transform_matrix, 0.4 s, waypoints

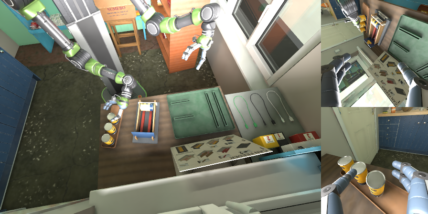R 537 -209 929, -7 -90 -43, -100 8 1, 80, tips 0 -49 145, 12 48 147, -12 48 147. L 673 311 1140, 19 -80 -56, 34 59 -73, 109, tips 0 64 146, 12 -62 147, -12 -62 147. Base. Camera 1033 -147 1734, -37 24 -90, 60 80 -4
right matrix: -0.029 -0.997 -0.074 0.537 -0.428 0.079 -0.900 -0.209 0.903 0.006 -0.429 0.929; gripper: 0.080; thumb: 0.000 -0.049 0.145; index: 0.012 0.048 0.147; middle: -0.012 0.048 0.147
left matrix: -0.921 0.339 0.191 0.673 0.052 0.593 -0.803 0.311 -0.385 -0.730 -0.564 1.140; gripper: 0.109; thumb: 0.000 0.064 0.146; index: 0.012 -0.062 0.147; middle: -0.012 -0.062 0.147
base: 0.000 0.000 0.000

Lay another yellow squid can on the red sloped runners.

right matrix: -0.026 -0.997 -0.073 0.536 -0.426 0.077 -0.901 -0.209 0.904 0.008 -0.427 0.924; gripper: 0.081; thumb: 0.000 -0.050 0.145; index: 0.012 0.049 0.147; middle: -0.012 0.049 0.147
left matrix: -0.923 0.340 0.179 0.673 0.060 0.588 -0.806 0.312 -0.379 -0.734 -0.564 1.140; index: 0.012 -0.063 0.147
base: 0.000 0.001 0.000
